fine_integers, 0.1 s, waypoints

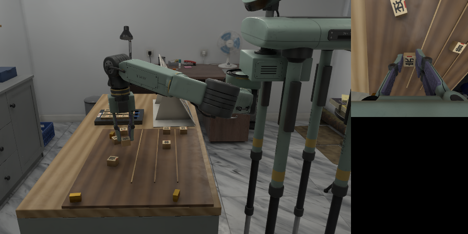R 660 125 87, -4 0 -100, -96 -28 3, 29. Base. Camera 488 1073 508, -1 -94 -35, -100 1 0
66019,12540,8666,24970,-18684,-431,2902,0,0,0

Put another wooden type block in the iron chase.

66996,8534,8666,23171,-20725,-452,2112,-16,-42,-1
